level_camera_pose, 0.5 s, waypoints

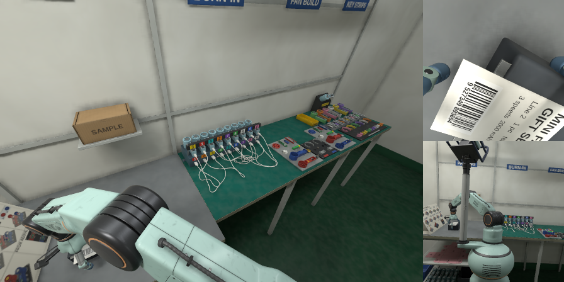R -448 679 254, -3 100 7, -47 -8 88, 123, tips 0 -61 147, 64 36 144, -64 36 144. Base. Camera 730, 0 59 81, 100 0 0
R388670314497600507453492588123t500500500i500500500m500500500 B500500500

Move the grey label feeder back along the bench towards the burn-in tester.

R388654314496600508454491588108i440493493m559491493
